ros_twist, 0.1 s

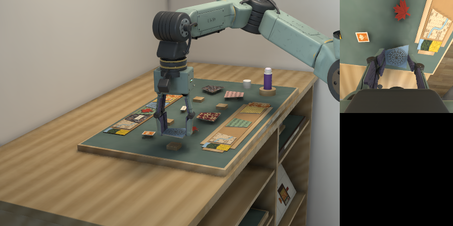R 641 140 70, 0 0 -100, -100 1 0, 55. Camera 261 1292 527, 30 -89 -33, -95 -31 -4

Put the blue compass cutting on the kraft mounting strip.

twist: {linear: {x: -0.061, y: -0.197, z: 0.069}, angular: {x: 0.02, y: 0.02, z: -0.07}}
gripper: {position: 0.046}
